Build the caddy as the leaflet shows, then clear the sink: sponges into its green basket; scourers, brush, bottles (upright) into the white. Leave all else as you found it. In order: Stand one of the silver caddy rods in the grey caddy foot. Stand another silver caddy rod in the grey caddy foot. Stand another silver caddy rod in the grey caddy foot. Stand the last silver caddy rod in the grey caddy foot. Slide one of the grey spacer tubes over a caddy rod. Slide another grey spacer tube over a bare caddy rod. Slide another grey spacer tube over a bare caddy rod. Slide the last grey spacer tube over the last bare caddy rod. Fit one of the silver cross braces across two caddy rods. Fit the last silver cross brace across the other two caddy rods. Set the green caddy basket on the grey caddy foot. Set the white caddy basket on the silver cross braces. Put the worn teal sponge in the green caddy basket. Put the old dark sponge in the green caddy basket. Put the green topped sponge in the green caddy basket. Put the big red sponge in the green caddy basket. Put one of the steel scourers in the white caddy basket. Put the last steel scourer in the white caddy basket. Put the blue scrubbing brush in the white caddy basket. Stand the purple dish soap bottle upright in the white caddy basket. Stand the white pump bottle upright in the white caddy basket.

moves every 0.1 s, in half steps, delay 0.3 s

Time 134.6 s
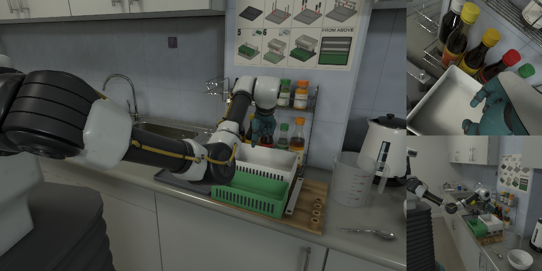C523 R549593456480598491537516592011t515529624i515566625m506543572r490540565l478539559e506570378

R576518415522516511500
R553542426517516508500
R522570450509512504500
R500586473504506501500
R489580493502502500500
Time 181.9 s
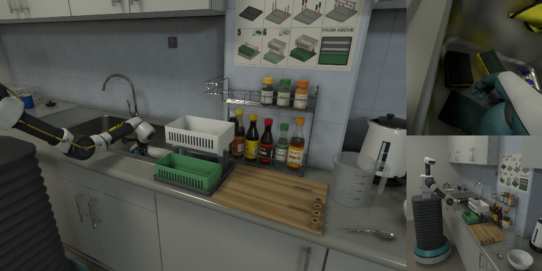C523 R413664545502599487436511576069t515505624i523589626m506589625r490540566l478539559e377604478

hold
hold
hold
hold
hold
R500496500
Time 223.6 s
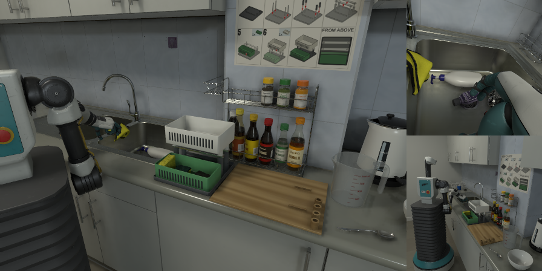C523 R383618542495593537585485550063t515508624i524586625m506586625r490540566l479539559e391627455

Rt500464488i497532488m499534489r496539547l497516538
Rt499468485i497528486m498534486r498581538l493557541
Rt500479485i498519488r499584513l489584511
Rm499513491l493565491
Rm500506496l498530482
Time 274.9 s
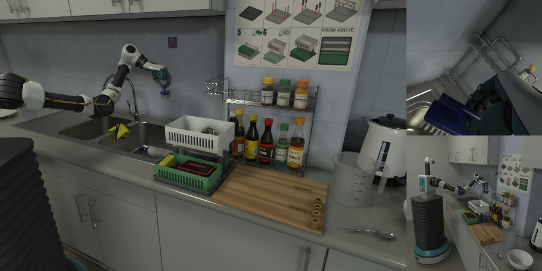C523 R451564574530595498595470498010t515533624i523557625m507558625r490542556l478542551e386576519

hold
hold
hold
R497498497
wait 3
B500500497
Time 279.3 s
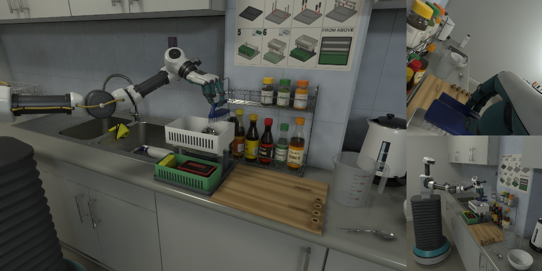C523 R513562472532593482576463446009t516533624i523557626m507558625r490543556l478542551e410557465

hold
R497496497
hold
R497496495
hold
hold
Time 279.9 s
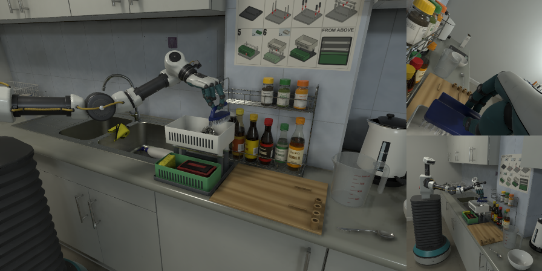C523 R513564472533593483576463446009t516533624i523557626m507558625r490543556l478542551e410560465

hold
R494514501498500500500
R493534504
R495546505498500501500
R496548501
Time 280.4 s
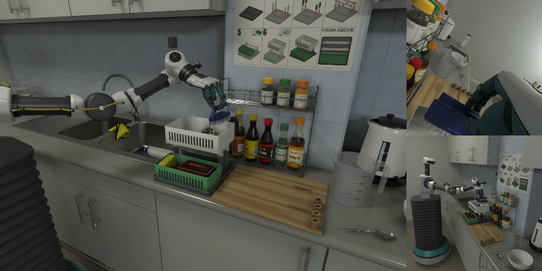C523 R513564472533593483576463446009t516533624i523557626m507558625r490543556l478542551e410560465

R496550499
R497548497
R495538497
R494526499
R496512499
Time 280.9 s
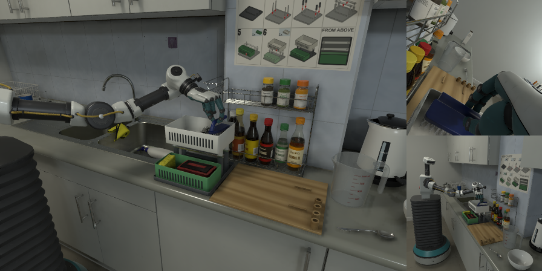C523 R513578473532593481576463446009t516533624i523557626m507558625r490543556l478542551e409567463

hold
hold
hold
hold
hold
R494494501
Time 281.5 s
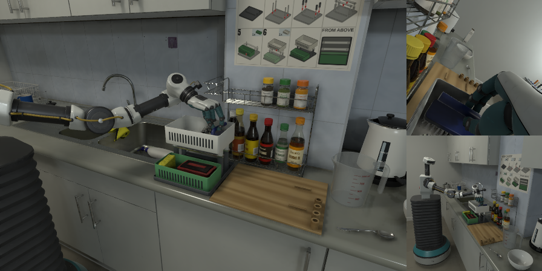C523 R513583472532593481576463446009t516533624i523557626m507558625r490543556l478542551e408571462

hold
R496494501
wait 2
Rt501514495i499493497m499494497
Rt500505499i500498499m500498499
Rt500499500i500501500m500501500
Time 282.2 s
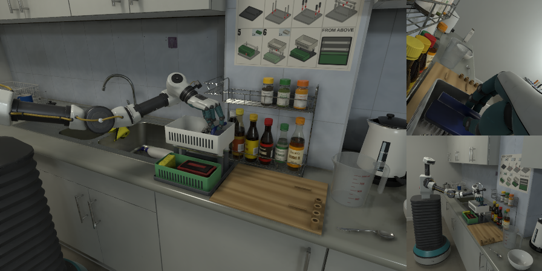C523 R513583473532593481576463446009t516533624i523557626m507558625r490543556l478542551e408571462

Rt500497500i500503500m500503500
Rt500495500i500505500m500505500
Rt500491500i500512500m500511500r500498504l500499501
Rt500494500i500509500m500509500r500499504l500498505
Rt500497500r500498507l500499504
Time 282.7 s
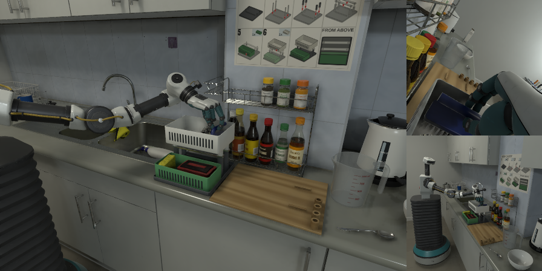C523 R513583473532593481576463446014t515531624i523559626m507559625r490543556l478542551e408571462

Rl500499503
Rr500500504l500500502
R494492499r500500502
R489472502r500500502l501500502
R482450506r500500502
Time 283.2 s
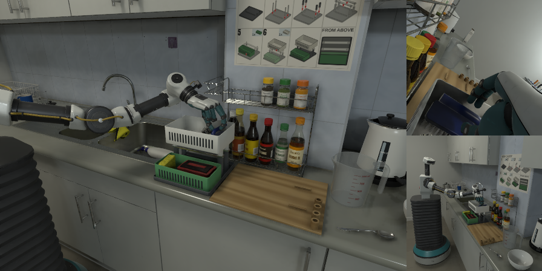C523 R513583473532593481576463446031t515524624i523569625m507570625r490540562l478540555e408571462

R473432516500496502500r500500502l500500502
R467430527497490505500l500500502
R461456552494480515500
R454488573493474521500
R461506567493480519500
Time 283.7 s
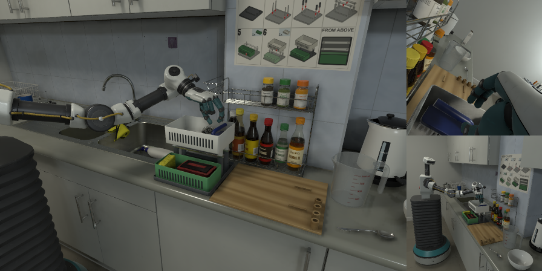C523 R510575474532593481577463447031t515524624i523569625m507570625r490540566l479540558e408569464

R472510547495488511500
R485506521
R493502504500498502500
R497496497
hold
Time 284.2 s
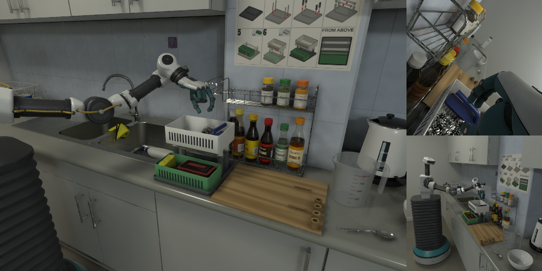C523 R501571490522596481589472463031t515524624i523569625m507570625r490540566l478540559e404565472

R493496502500498500500t500494500i500506500m500506500
R481496520502492500500i500507500m500507500
R463500541503486505500t500494500
R445508565502474509500
R431518580502464511500
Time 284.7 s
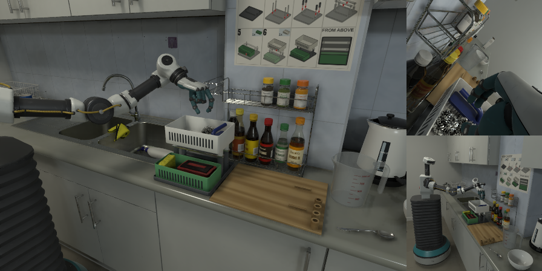C523 R500572491521596481590473464033t515523624i523571625m507571625r490540566l478540559e404566472

R426530585499458512500
R427538583499456512500
R426548579497454512500
R427556573497452512500
R427562571496452509500
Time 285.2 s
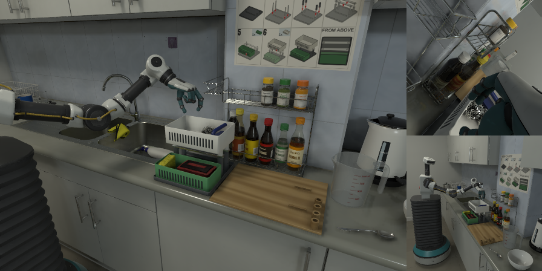C523 R486577508518598487598481489044t515517624i524576625m507577625r490540566l478540559e397574477

R430566570496452509500
R431570566496452509500
R432576562496452507500
R433578558497454505500
R433580558499454506500
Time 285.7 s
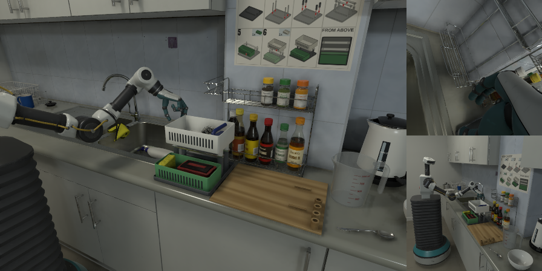C523 R467593529513599490594491533044t515517624i524576625m507577625r490540566l478540559e386587480

R431582555499456506500
R434582552499458506500
R432584552501460506500
R431582549501464504500
R427582546501466504500
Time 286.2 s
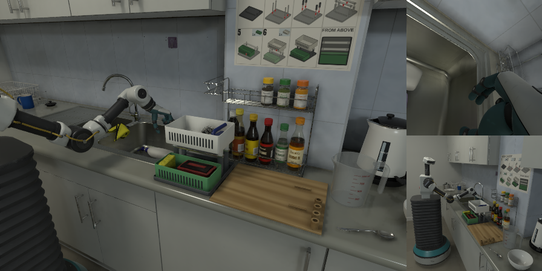C523 R449615545511599492572498569044t515517624i524576625m507577625r490540566l478540559e375597480

R425580546503466505500
R423578545503468505500
R423574545503470505500
R420570542503472505500
R422564541501474504500
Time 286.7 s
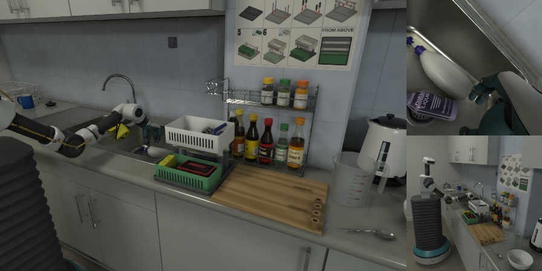C523 R430638559509600495544501590044t515517624i524576625m507577625r490540566l478540559e365603480

R446554526501482502500
R476540513
R492524500
hold
R498496500500500500500
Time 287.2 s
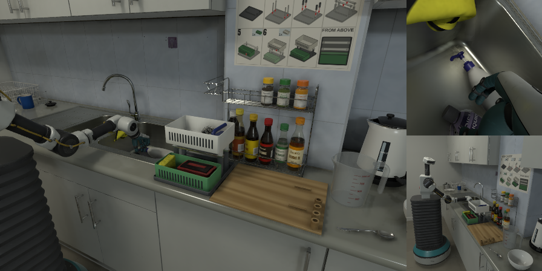C523 R412657570506600498521501598044t515517624i524576625m507577625r490540566l478540559e358602484

hold
hold
hold
hold
hold
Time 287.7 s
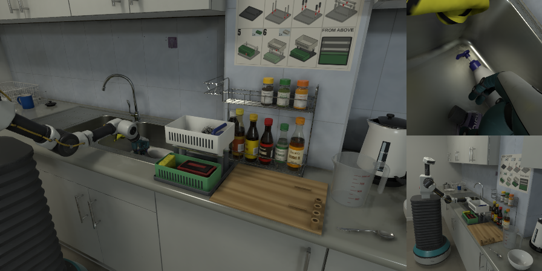C523 R411661570505600498521501598044t515517624i524576625m507577625r490540566l478540559e358602484

R500498500
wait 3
R494514499
R492532498500498500500
R492538498
R498530500
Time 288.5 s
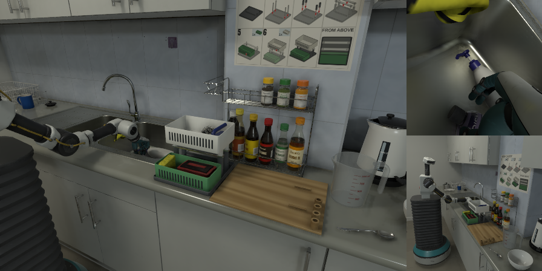C523 R411661570505600498521501598044t515517624i524576625m507577625r490540566l478540559e358602484

R498516500
R498504500
hold
hold
Rt500506500i500495500m500495500
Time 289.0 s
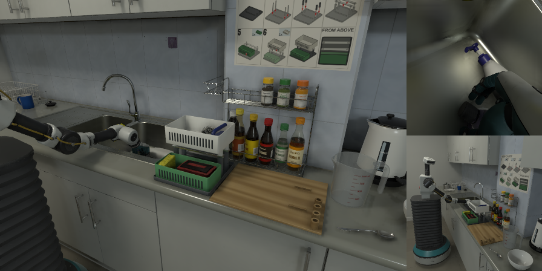C523 R411669570505600498520501598044t515517624i524576625m507577625r490540566l478540559e360601485

hold
Ri500495500
Rt500505500i500495500m500496500
Rt500504500i500495500m500496500
Rt500504500i500495500m500496500
Rt500504500i500495500m500496500
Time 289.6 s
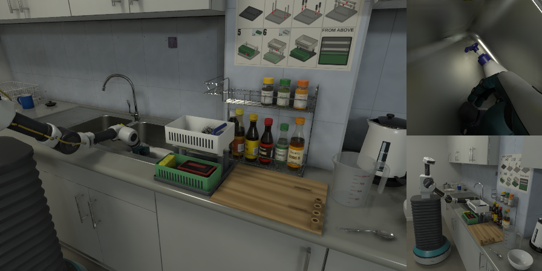C523 R411669570505600498520501598034t515523624i523571625m507572625r490540566l478540559e360600485

Rt500504500i500494500m500496500
Rt499500500i500499500m500496501
Rm500495500
Rt500508498i499494498m499497499
Rt502525492i498486496m499491495r500500497l501500498
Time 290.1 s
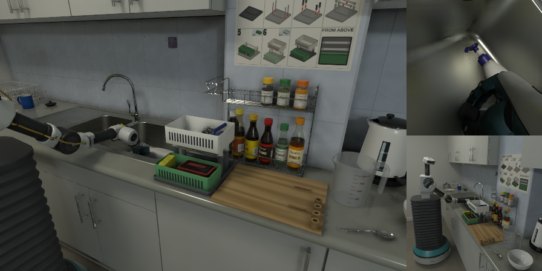C523 R411669570505600498520501598024t515527625i524565626m507566625r490540566l478540559e360600485

Rt503532488i498484495m499488494
Rr500500497l501500497
Ri498484495r500500497
Rt504531488r500500497l500500498
Ri498483494m500488495r500500497l500500498
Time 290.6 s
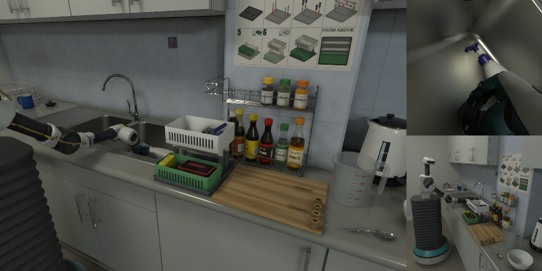C523 R411669570505600498520501598020t515528624i524564626m506563625r490540564l479540558e360600485

Rt504532487m499487494r500500497l500500498
Ri497482493m499487494l500501498
Rt504533486m499486494r500501497l500501498
Rt504534486i496482493l500501498
R498484500t505535485i497481493m499486493l500501498
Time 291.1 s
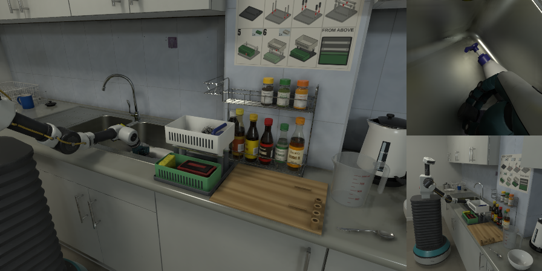C523 R411669570505600498520501598020t515529624i525563626m506564625r490540560l479540554e360600485

R498458500m499485493r499501498
R503428497502504500500t505536484l500501499
R510406492503510503500t505537483i497480492r499501499
R526394486507520504500t506539482i496479492m500483492r500502499
R547388476513534505500
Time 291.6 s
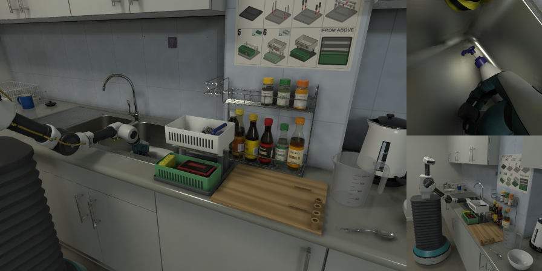C523 R411664570505600498520501598020t514529624i524563626m506564625r490541557l478542551e359601484

R560392465519544509500i497478491
R564396458522548511500
R562398455524546510500
R559396450526546510500
R556396446528546511500
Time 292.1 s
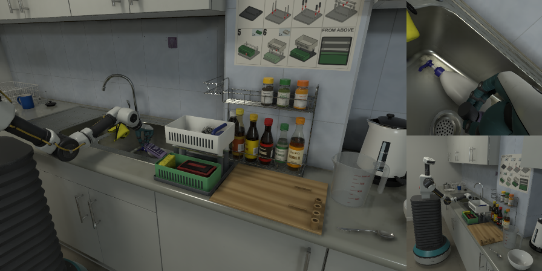C523 R422637564500599510547491588019t515529624i525563625m508563625r490543556l478542551e360606479

R551398442530544511500
R547398439532542512500t508539481i494480492m497483491
R542398438535540510500
R538398437535538510500
R534396434536536511500
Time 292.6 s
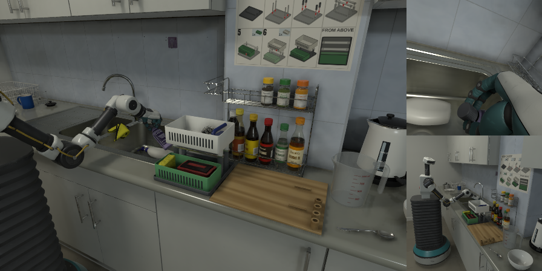C523 R437610551499593537580479556019t514529624i526562625m508563625r490543556l478542551e368609470

R529396433538534511500
R527396432541534510500
R525398432541532510500
R525400430543532510500i497477491m499485493
R531402429543534510500
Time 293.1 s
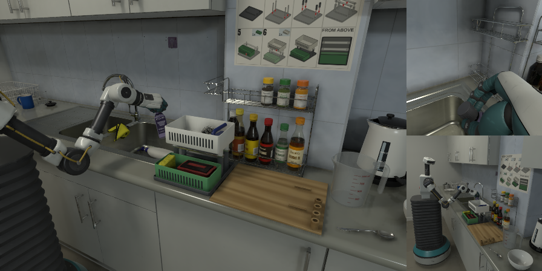C523 R448582535508575566595475517019t517529624i523564626m506562624r490543556l478542551e379609458

R540406429545536511500
R552414430545536509500
R563428433541536508500t503539482
R574440433538538505500
R584452434533538502500
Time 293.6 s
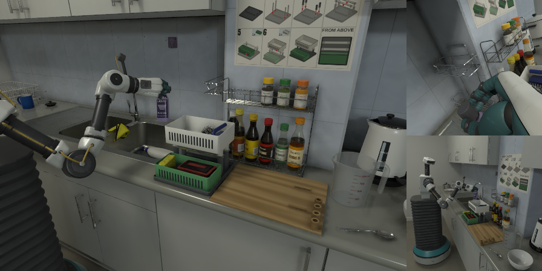C523 R458556517526545585596486478019t517529624i522564626m506562624r490543556l478542551e393604443

R587468437527536498500
R582482442521534497500
R562500455513526497500
R530518476506514499500
R506524493t503538482
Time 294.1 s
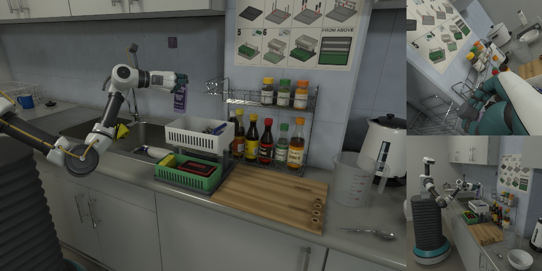C523 R481543499554520582584499445019t516529624i521564626m506562624r490543556l478542551e403595430

hold
R496500499
hold
hold
hold
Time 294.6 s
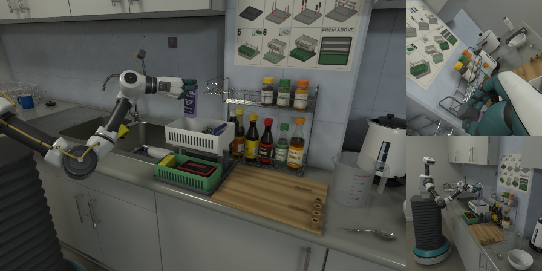C523 R488547494561516577578502438019t515529624i521564626m506562624r490543556l478542551e403594427

hold
R494494501
hold
hold
hold
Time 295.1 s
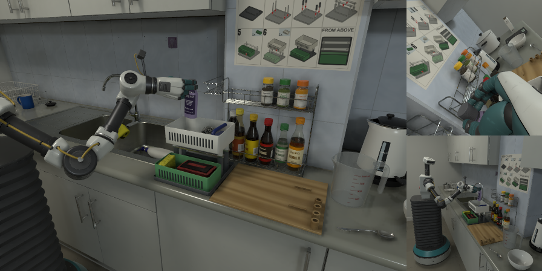C523 R489547494561517577578502438019t515529624i521564626m506563624r490543556l478542551e403594427

R499498498501490496500
R499500496504480493500
R499500494504476493500
R497502495503476495500
R496516499
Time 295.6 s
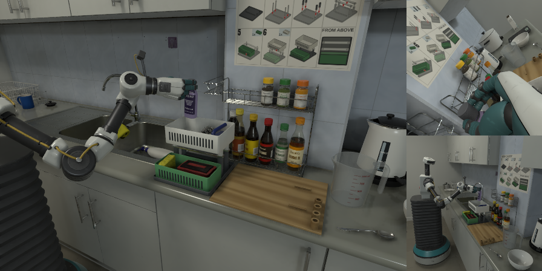C523 R488547494558515580581501442019t515529624i521564626m506563624r490543556l478542551e404594424

R496534501500494500500t503538482
R498546501
R498548500
R498550500
R496548499
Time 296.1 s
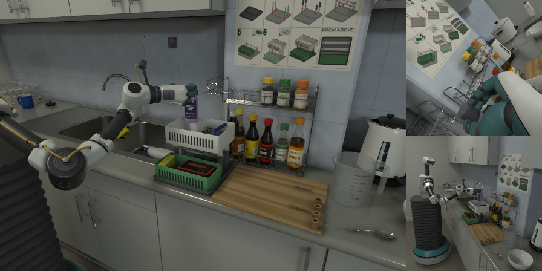C523 R488553494547512588588499453019t514529624i521563626m506563624r490543556l478542551e405588407

R496538499
R496524501t508537483i499478491m499483492
R498510501
hold
hold
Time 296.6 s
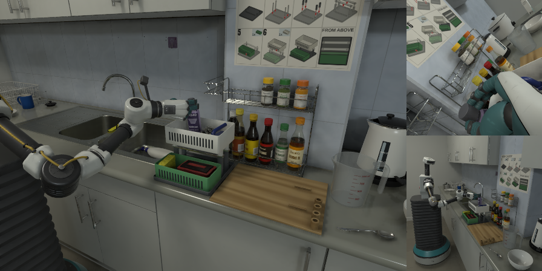C523 R488566494546512588588499453019t511530624i522563626m506564625r490543556l478542551e401592404

hold
R507506498502500507500t509538483i496479491m499482492
R512506493505502512500
R514506491507502514500
R514506491507500514500
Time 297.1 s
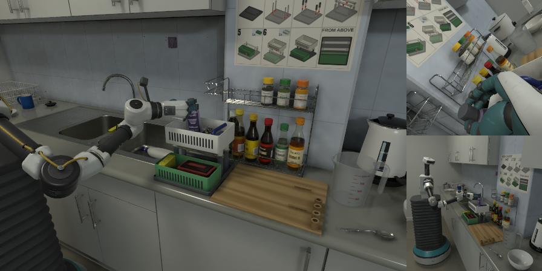C523 R488566494546511588589499454019t512530624i525563626m506564625r490543556l478542551e400593404

R514506493506500516500
R512504493505500514500
R507504496504500509500
Rt509539482
hold
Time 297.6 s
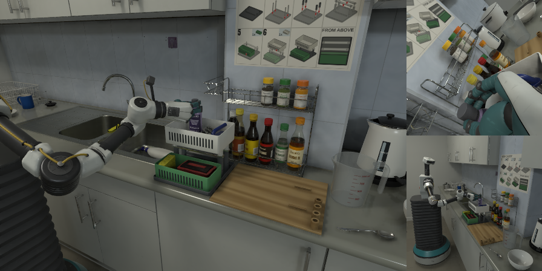C523 R492567492545511589588512454019t513529624i527562625m507564625r490543556l478542551e402590403

hold
R498496501500500500500
hold
hold
Rt510539482i494479491
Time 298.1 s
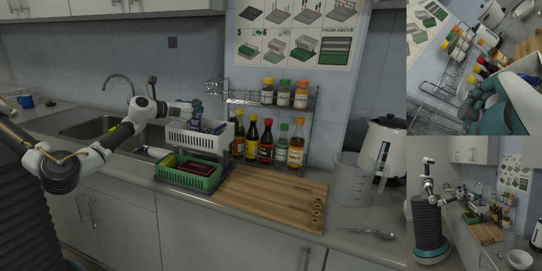C523 R492566491545510589588514454019t514529624i527562625m507564625r490543556l478542551e403588402

R496496501500500500500
hold
hold
hold
hold
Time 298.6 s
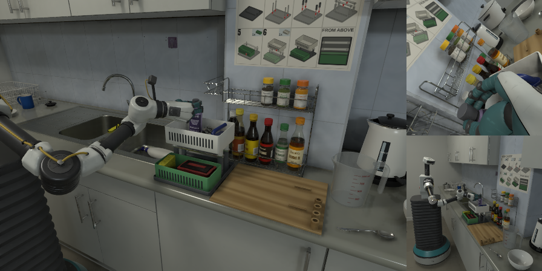C523 R492566491545510589588514454019t514529624i526562625m507564625r490543556l478542551e403588402

Rt510539481i495478490
hold
hold
Rt508532487i494481492m499487494
Rt503513497i497493498m499495498
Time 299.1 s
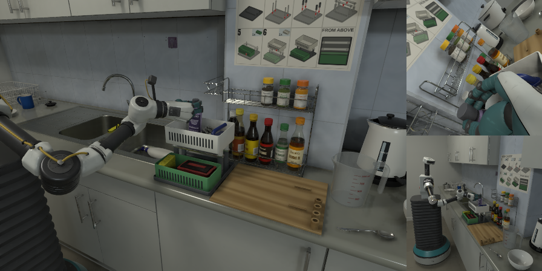C523 R492566491545510589588514454019t515529624i526562625m507563625r490543556l478542551e403588402

Rt500499500i500501500m500501500
Rt500497500i502503500m500503500
Rt500496499i501505500m500505500
Rt500490499i501513499m500513500r500499502l500500502
Rt500492500i498510500r500498506l501498505
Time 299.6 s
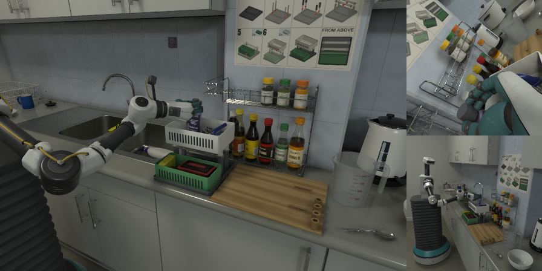C523 R492566491545510589588514454022t515526625i526564626m507564625r490543556l478542551e403588402

Rt500495500m499506500r500498504l501497505
R498492500t500500501r500498507l501498505
R498476500500502502500t500501500i499500500l500500503
R498456500i499499500m500499501r500499505l500500502
R491438504498500500500r500500502l500500502
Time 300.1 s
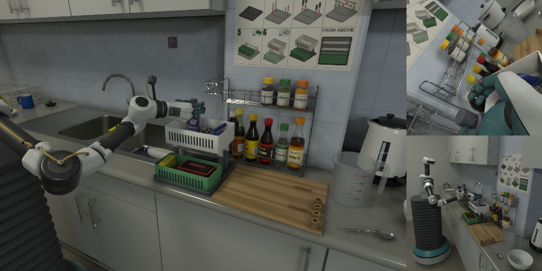C523 R492566491545510589588514454044t515517624i525575625m506576625r490541560l479540556e403588402

R475430510496500499500
R441436523490498498500
R408458533482496498500
R395490536473490500500
R392518538468484505500
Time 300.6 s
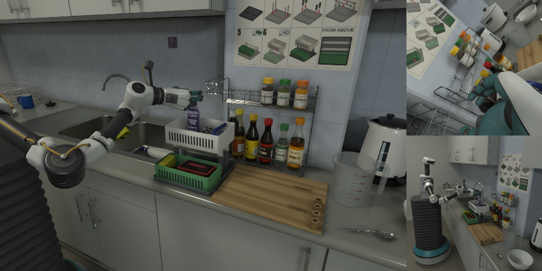C523 R489553493545513588587514453041t515518624i524575625m506575626r490540566l478539559e406585404

R405546537463478510500
R419568536458472511500
R436584536456466510500
R446594534458464513500
R457598533460462511500
